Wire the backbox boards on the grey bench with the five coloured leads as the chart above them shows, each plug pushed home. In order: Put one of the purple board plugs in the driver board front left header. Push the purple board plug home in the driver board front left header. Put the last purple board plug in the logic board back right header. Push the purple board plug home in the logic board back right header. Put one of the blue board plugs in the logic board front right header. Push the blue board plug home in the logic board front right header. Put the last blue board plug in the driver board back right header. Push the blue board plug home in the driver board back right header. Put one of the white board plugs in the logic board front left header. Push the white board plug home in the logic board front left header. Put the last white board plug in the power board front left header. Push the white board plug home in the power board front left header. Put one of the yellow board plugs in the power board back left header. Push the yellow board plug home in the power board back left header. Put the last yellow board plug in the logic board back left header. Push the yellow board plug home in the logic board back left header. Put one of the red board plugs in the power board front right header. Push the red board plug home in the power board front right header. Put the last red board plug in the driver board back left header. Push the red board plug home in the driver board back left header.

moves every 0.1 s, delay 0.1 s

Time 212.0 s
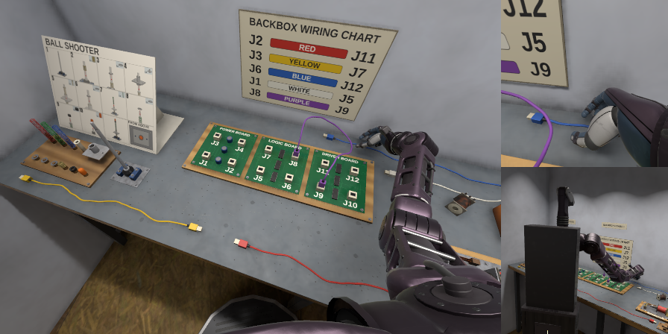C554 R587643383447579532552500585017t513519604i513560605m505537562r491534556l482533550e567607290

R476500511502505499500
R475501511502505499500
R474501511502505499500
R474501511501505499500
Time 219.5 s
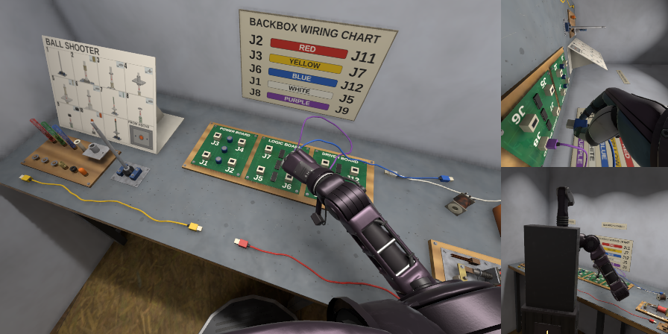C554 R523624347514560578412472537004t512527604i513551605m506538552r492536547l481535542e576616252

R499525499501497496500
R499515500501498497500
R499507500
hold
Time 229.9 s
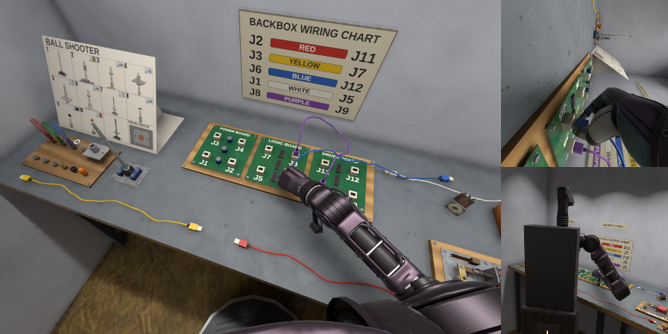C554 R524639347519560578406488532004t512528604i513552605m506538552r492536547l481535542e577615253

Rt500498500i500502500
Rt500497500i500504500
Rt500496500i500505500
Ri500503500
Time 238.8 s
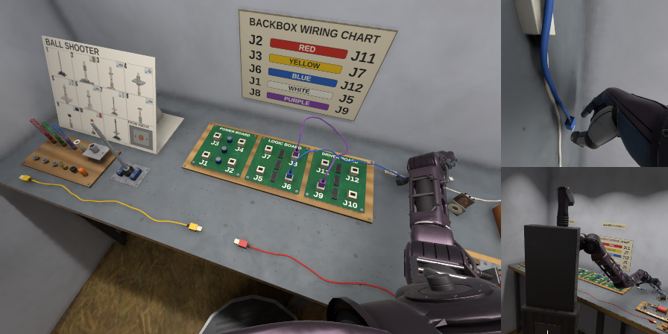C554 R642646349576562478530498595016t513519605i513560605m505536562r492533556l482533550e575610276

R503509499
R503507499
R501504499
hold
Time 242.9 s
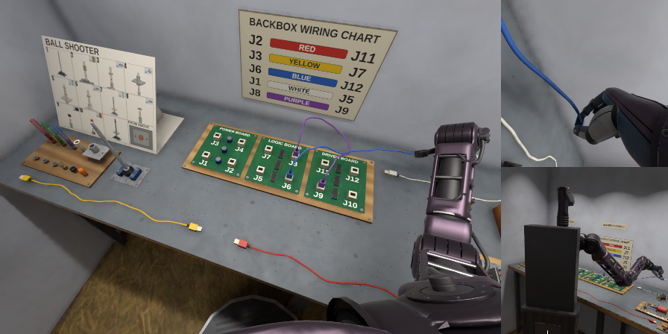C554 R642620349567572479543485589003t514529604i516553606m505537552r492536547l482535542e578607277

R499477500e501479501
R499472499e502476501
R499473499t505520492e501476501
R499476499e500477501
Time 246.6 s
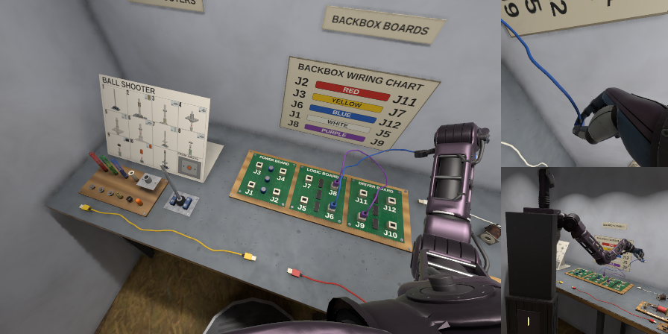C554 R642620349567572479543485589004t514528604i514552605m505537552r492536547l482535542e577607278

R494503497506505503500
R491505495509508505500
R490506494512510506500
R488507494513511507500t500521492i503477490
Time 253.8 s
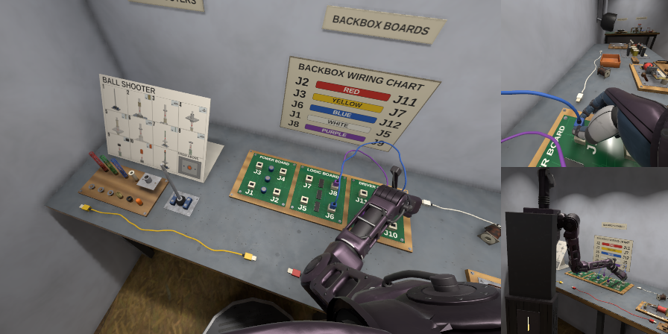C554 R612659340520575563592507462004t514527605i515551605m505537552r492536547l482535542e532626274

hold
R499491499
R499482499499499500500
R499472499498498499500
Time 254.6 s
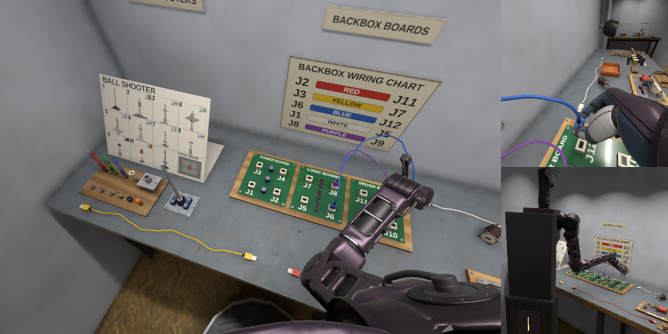C554 R612646339519577562593506465004t514527605i515551605m505537552r492536547l482535542e532625275

R499494500
hold
hold
R499499499t501523491
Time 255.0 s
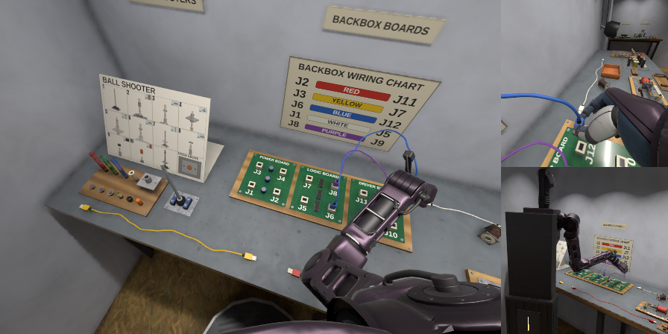C554 R612644339518577561594506465004t514527605i515551605m505537552r492536547l482535542e532625276

hold
hold
hold
hold
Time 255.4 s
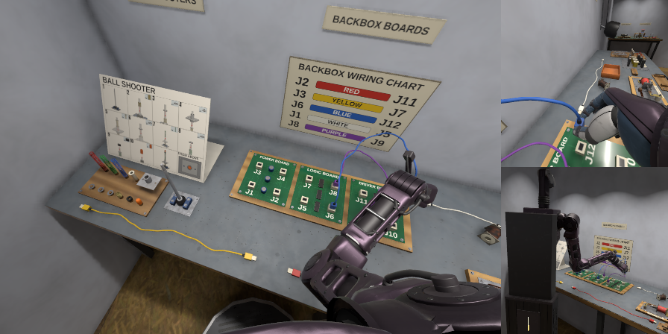C554 R612644339518577561594506465004t513527605i515551605m505537552r492536547l482535542e532625276

R499501500
R499509500
R499518500
R499524499
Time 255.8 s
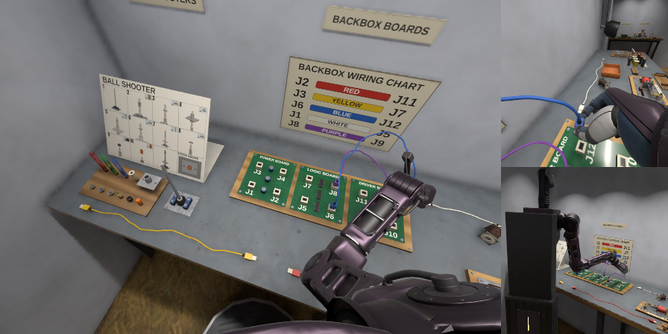C554 R612648340518577561594506465004t513527605i515551605m505537552r492536547l482535542e532625275

R499525499e503502493
R499524499t503522491
R500520499
R499513499
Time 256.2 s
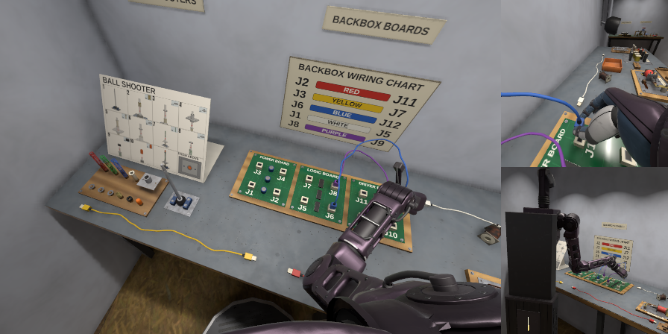C554 R612656339518577561594506465004t513527605i515551605m505537552r492536547l482535542e533626273

hold
R499501500
hold
hold
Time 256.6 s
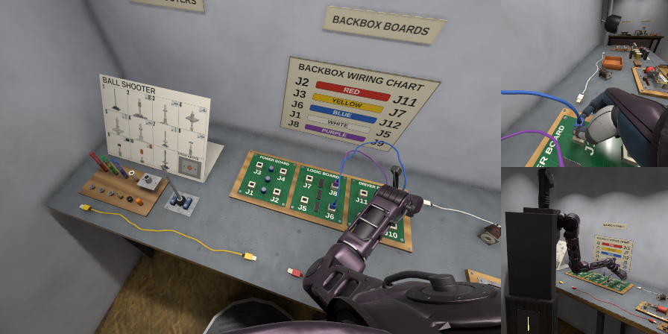C554 R612659339518577561594506465004t514527605i515551605m505537552r492536547l482535542e533626273

hold
hold
hold
R499500500500501500500
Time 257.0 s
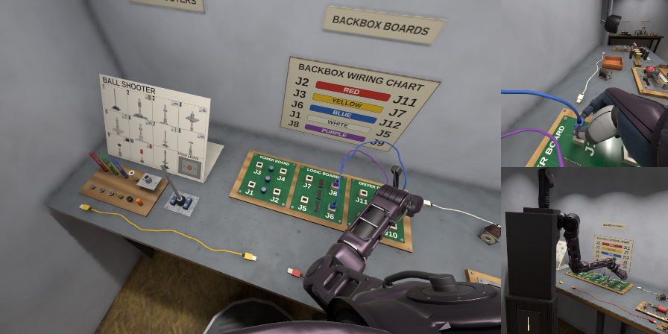C554 R612659339518577561594506465004t514527605i515551605m505537552r492536547l482535542e533626273

R499501500501502500500
R499502501501503500500
R499503500
R500504500
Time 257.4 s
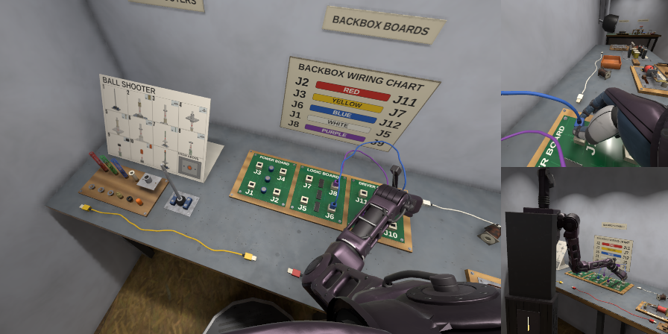C554 R612660340520576561593506463004t514527605i515551605m505537552r492536547l482535542e532626274

R500504499
R500503499500498500500
R499503499500496500500
R499503500500499500500
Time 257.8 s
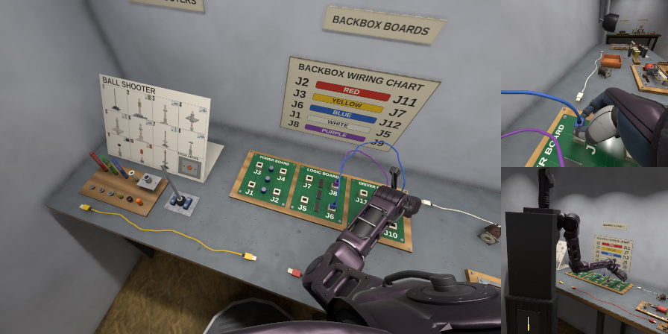C554 R612661340519576562593506464004t514527605i515551605m505537552r492536547l482535542e533626274

R498503500500505500500
R498503500500504500500
R499504500500497500500
R499505500500497501500
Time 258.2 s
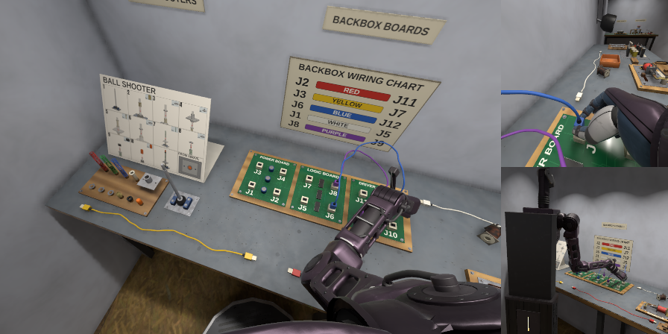C554 R612662340521576562592506462004t514527605i515551605m505537552r492536547l482535542e532625275

R498506500500503501500
R498507501
R499500501500499500500
hold
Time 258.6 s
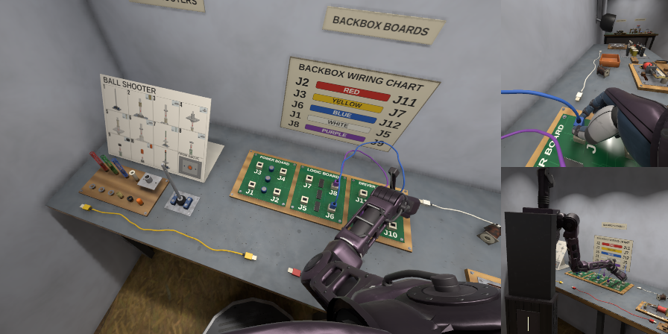C554 R613662340521576562592506461004t515527605i515551605m505537552r492536547l482535542e533625275

hold
hold
hold
hold
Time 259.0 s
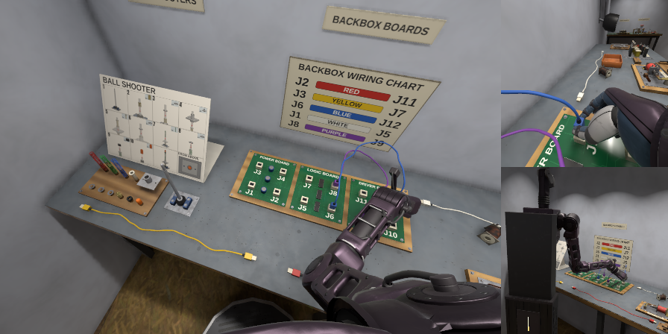C554 R612662340519576562593506464004t515527605i515551605m505537552r492536547l482535542e533626274

hold
R499497500
R499493500
R499493500
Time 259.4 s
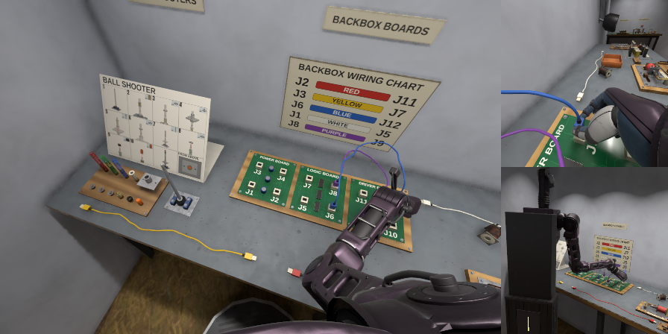C554 R612661340519576562593506464004t514527605i515551605m505537552r492536547l482535542e532626274

R499496500
hold
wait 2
R499499499500499500500
R498499498499498501500
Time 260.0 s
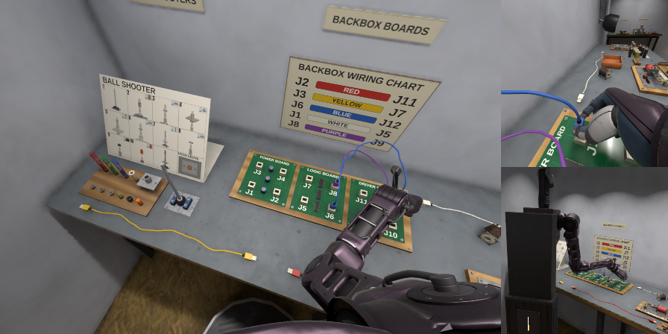C554 R612660340519576562593506464004t514527605i515551605m505537552r492536547l482535542e532626274

hold
R498501499
R499503499
R499504499
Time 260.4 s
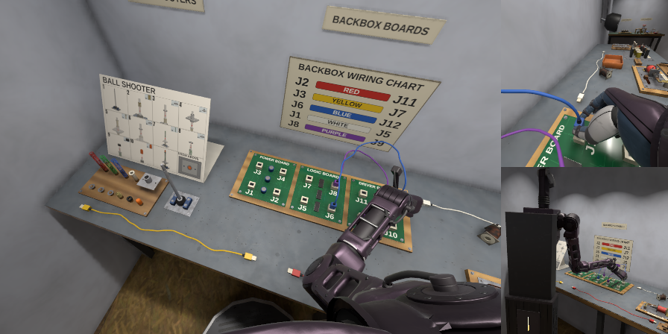C554 R612660340517577562593507465004t514527605i515551605m505537552r492536547l482535542e533626273

R499503499500499500500
R499503500500497500500
R499502500500498500500
R499502500500504500500
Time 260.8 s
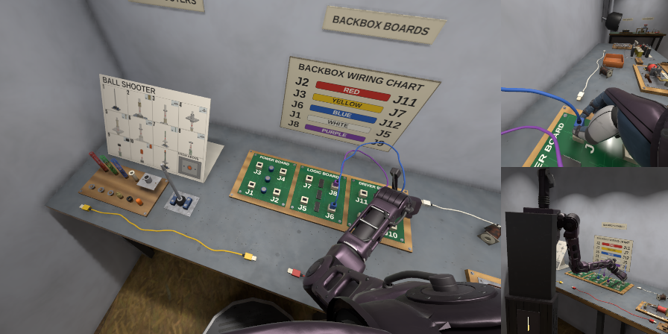C554 R612662339516577562594507467004t514527605i515551605m505537552r492536547l482535542e533626272

R498502500
R499503500500498500500
R500503499
R499503499500502500500
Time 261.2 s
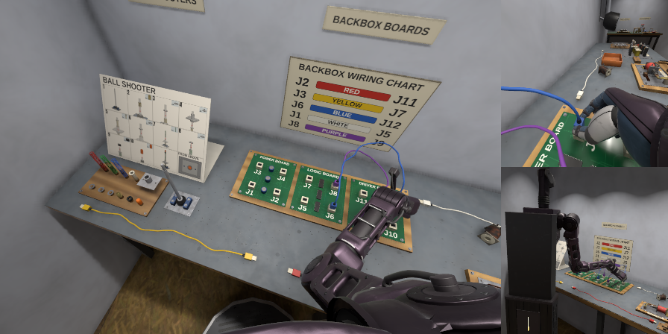C554 R612662340517577562593507465004t515527605i515551605m505537552r492536547l482535542e533626273

R498504500
R498504501499500500500
R499505500499496500500
R499506500500498500500
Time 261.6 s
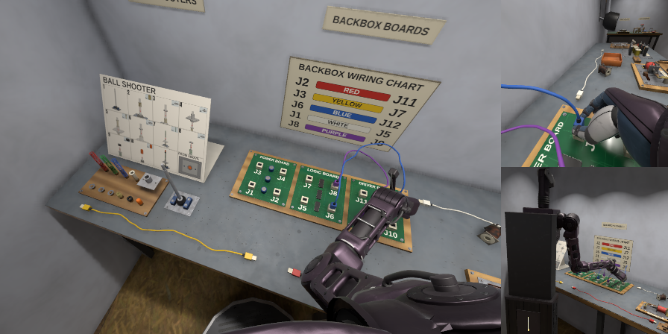C554 R612663340518577562594507465004t516527605i515551605m505537552r492536547l482535542e533626273

R499506500500501500500
R498506501
R498507501t499522492
R500500500500500500500
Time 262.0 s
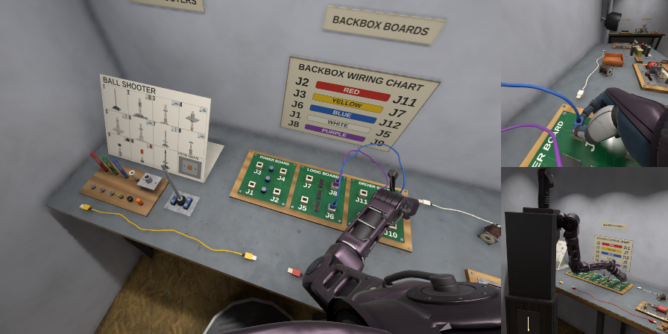C554 R612664340518576562594506465004t516527605i515551605m505537552r492536547l482535542e533626274

R500499500
hold
hold
hold
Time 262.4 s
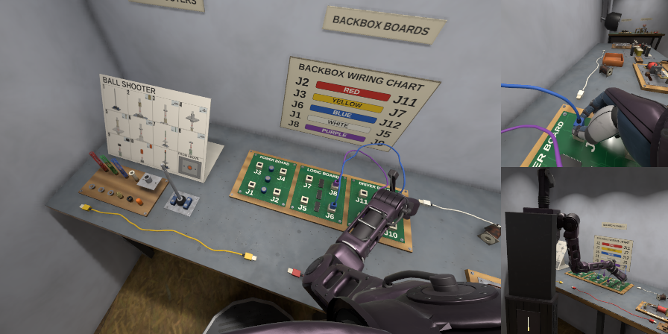C554 R612663340518576562594506465004t515527605i514551605m505537552r492536547l482535542e533626273

hold
R499501500499500501500t500520493i502482493
Rt500508498i501492498
Rt500499500i500501500
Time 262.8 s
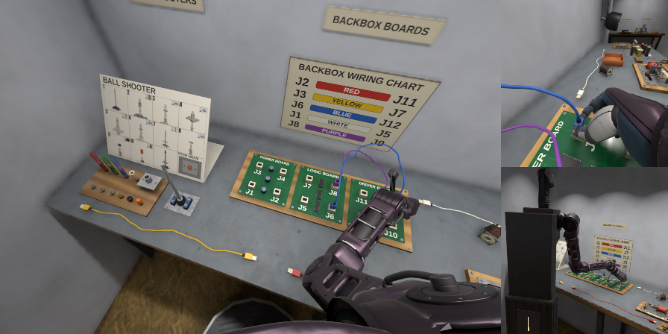C554 R612663340517577562593507465005t515527605i515551606m505537552r492536547l482535542e533626274

Rt500497500i499502500
Rt500495500i500504500
Rt499495500i499505500m500499504r500498502l500499501
Rt498497500i499504500m500499505r500499503l500499504
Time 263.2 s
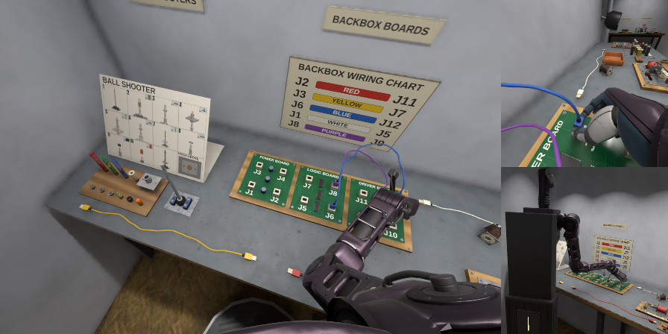C554 R612664339517577562593507465010t515523605i515555606m505537552r492536547l482535543e533626273

Ri498502500m500500506r500498506
Rm500500505l501499505
R498495500500500499500m500500502r500500502
R498491500m500500502r500500502l500499503
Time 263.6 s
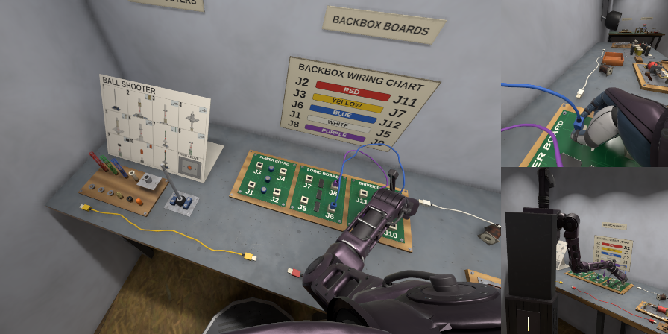C554 R612664340517577562593507465014t514521605i513558606m505536559r492534553l482533548e533626274

R498487500499500497500t499500500m500500502
R499486499499499496500l500500501
R499490499m500500502r500500501
R499496499500500499500
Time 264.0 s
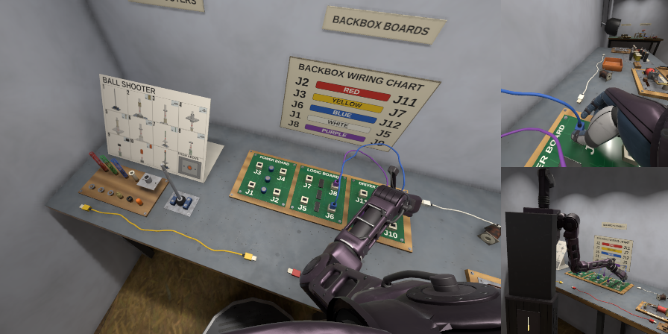C554 R612659339520577561594503466014t513521605i513558606m505536561r492534554l482532550e531626274

hold
hold
R500499500500500499500t500505500i500495500
R500498501t500507500i500494500
Rt500507500i500494500
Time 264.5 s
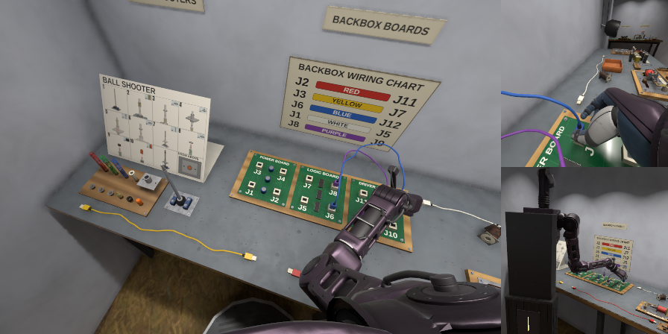C554 R612658340521577561594502466008t513524605i513554606m505536562r492534555l482533550e531626274

R500500500t500506500i501494500
Rt500507498i501493498
Rt500502499i500498499
R499501499t500501500i500499500
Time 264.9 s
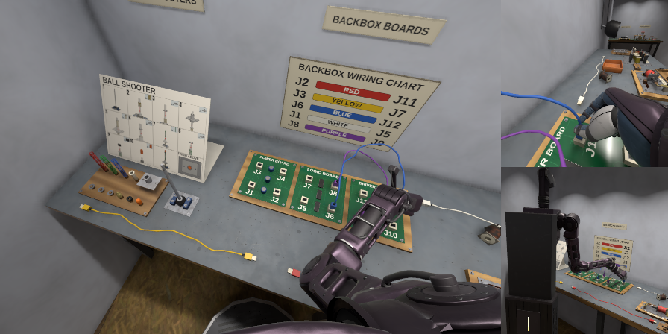C554 R612658340521577561594502466000t513531604i514547605m505536562r492534555l482533550e531626274

Rt500501500
R499501499t501510497i502491497m500500498r500500499l500500499
R499502500t500499500i500500501m500501500r500500501l501500500
R499504500i500501500l500500501
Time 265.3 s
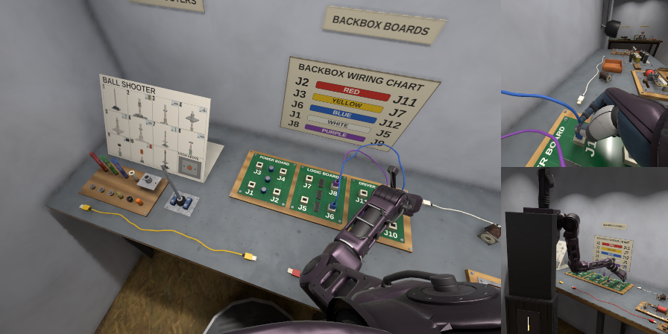C554 R612659340521577561594502466000t513532604i514547605m505537561r492534555l482533549e531626274

R498508501i499501500m500500501l500500501
R498509501
R497511501t499500500
R496514501
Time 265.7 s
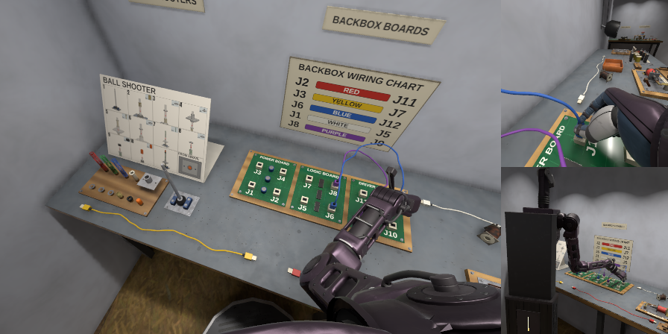C554 R612661341522576561594501466000t513530604i514548605m505537562r492534556l482533550e532626275

R496516502i499501500
R496516502
R496511503t500506498i500495498r500500499l500500499
R497506502t501514495i502487495m500500497r500500497l500500498
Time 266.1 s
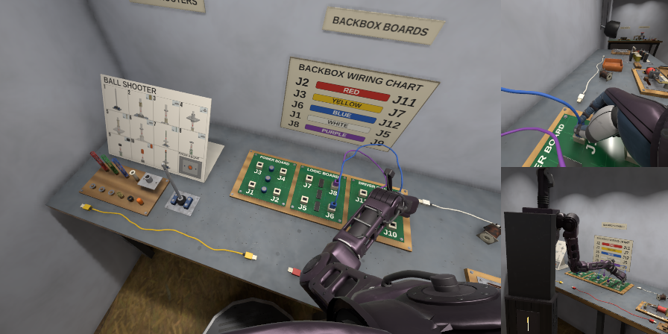C554 R612662341522576562594501466000t513530604i514548605m505537562r492534556l482533550e532626275

R498501501499499502500t502521491i504480491l501500498
R499499500t502521491r500500497l501500498
R500497499t502520491m500500497l501500498
R499497500500500500500r500500498
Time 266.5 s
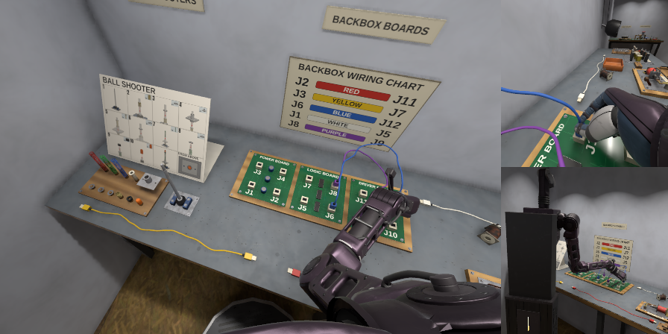C554 R612661340520577561594502466000t513532604i513547605m505537559r492534552l483533548e531626273

Rt501516494i503483493m500500497r500500498l500500498
Ri503484493m500500497r500500498l500500498
Rt501514495i502485494r499500498
Rt502510496i500490496m500500498r499500498l500501498
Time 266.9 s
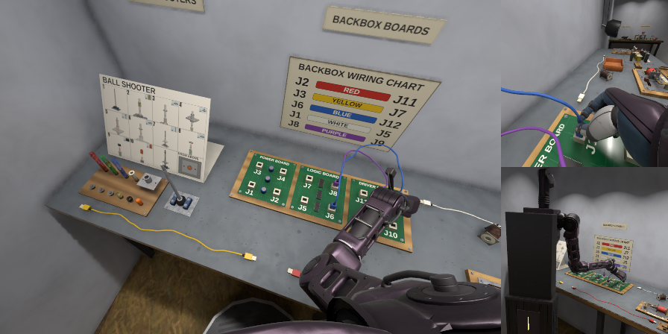C554 R612661340521577561594502466000t512533604i516546605m505537556r492534550l483533545e531626274

Rt502509497i500491497m500500498r500501498
R499499498t503506498i501494498
R499498498t502502499i500498499m500500501r500500501l500500501
R499497496t502494500i500507500m500500504l500499503
R497493490t501488500i499512500m500498505r500500504l500499506e502504487
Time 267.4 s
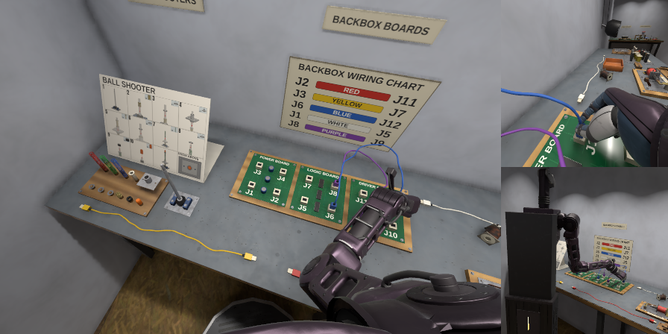C554 R612661339521576561594502466000t512530604i514548605m506537555r492534549l482533545e531626273

R494489483t501488500i499512500m500500506r500500504e504507476
R493482480500496500500e511509464
R494476479500492500500t500497500m500501503r500500502e515508462
R495470481500487500500r500500502e518505463
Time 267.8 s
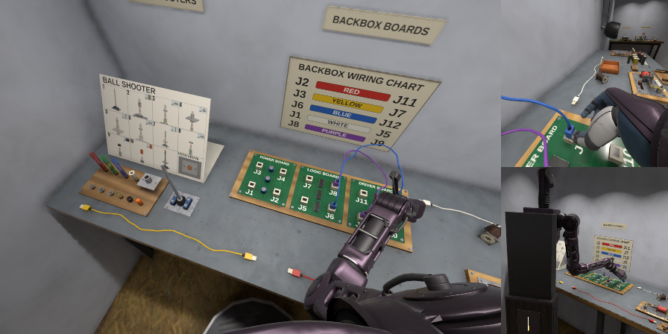C554 R610654332518577562596501471016t513519604i513559605m506537561r492534553l482533550e534629261

R495468484500485500500e520503466
R495472488500486500500e524500468
R496479491500490500500r500500501e526498472
R498489495500494500500e518498482
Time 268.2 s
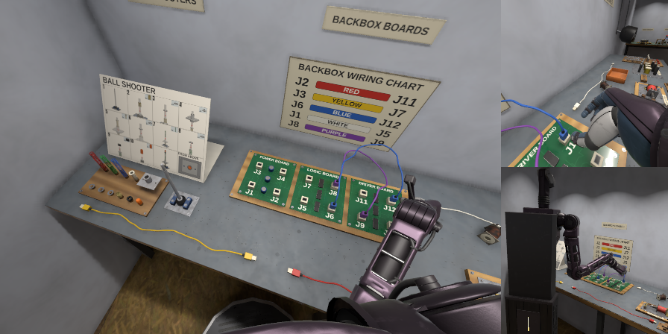C554 R608644328508577564599501487017t512519604i513560605m506537562r492534555l482533550e540629251

Re508499492
hold
hold
B499497500
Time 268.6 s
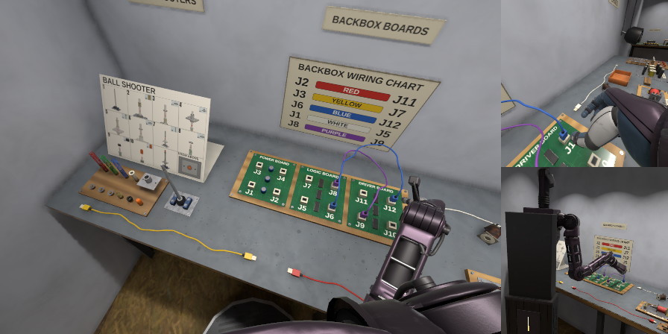C554 R607642327505577564600501490017t512519604i513560605m506537562r492534555l482533550e544629247

B494490500
B488479500
R502500498 B481467500
B476458500
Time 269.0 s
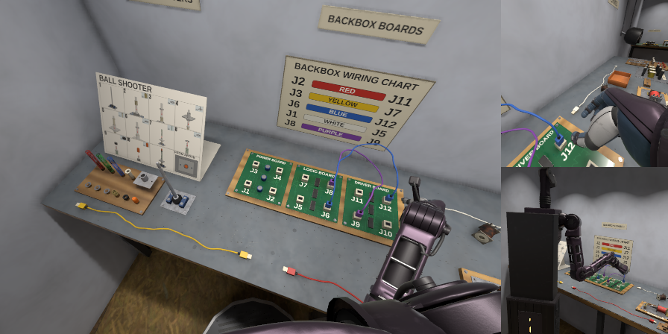C554 R608642327506577564599501490017t512519604i513560605m506537562r492534555l482533550e545629247

B472450500
B470446500
B469444500
B469445500
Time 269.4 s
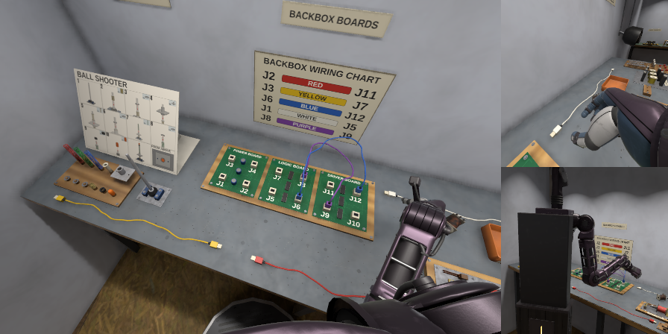C554 R607643327505577564599501490017t512519604i513560605m506537562r492534555l482533550e544629247

B470447500
B472451500
B477459500
B482468500
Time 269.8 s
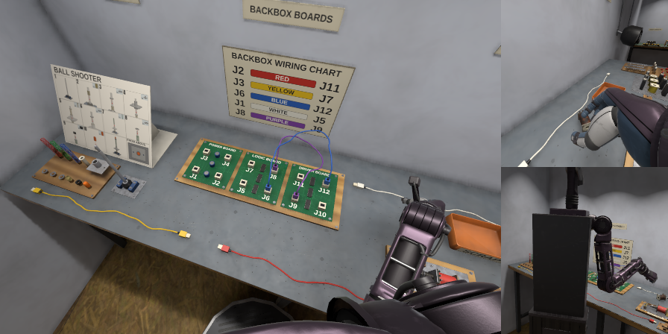C554 R607643327505577564599502490017t512519604i513560605m506537562r492534555l482533550e543629247

B489479500
B495490500
hold
hold
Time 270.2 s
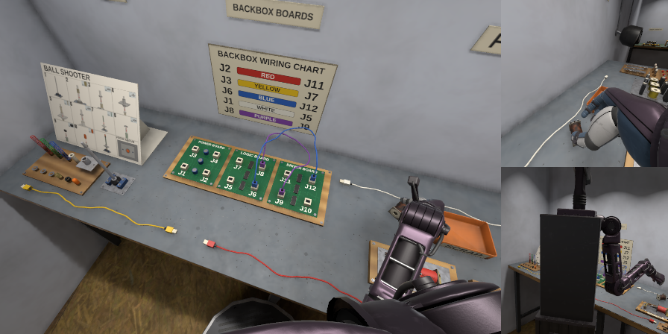C554 R606643327505577564600502490017t512519604i513560605m506537562r492534555l482533550e543629247

hold
hold
hold
hold
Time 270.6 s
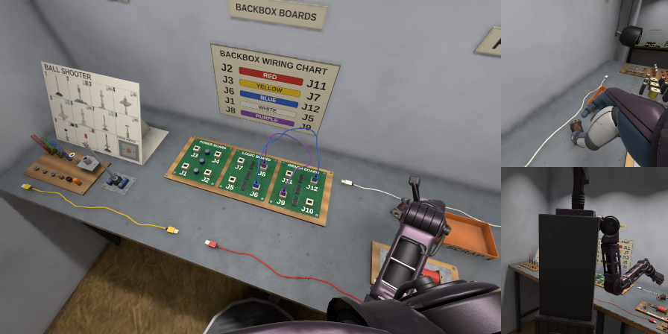C554 R607642327505577564599501490017t512519604i513560605m506537562r492534555l482533550e544629247

hold
hold
hold
hold
R499500506500496500500e513497496
